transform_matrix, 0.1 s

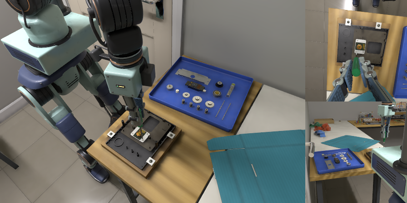R 473 -102 165, 0 0 -100, -30 95 0, 16. Base. Camera 701 -335 585, -39 52 -75, 84 54 -6
matrix: -0.953 -0.302 0.001 0.473 -0.302 0.953 -0.002 -0.102 0.000 -0.002 -1.000 0.165; gripper: 0.016
base: 0.000 0.000 0.000

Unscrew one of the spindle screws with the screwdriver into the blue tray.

matrix: -1.000 0.007 0.000 0.474 0.007 1.000 -0.002 -0.103 0.000 -0.002 -1.000 0.165; gripper: 0.000
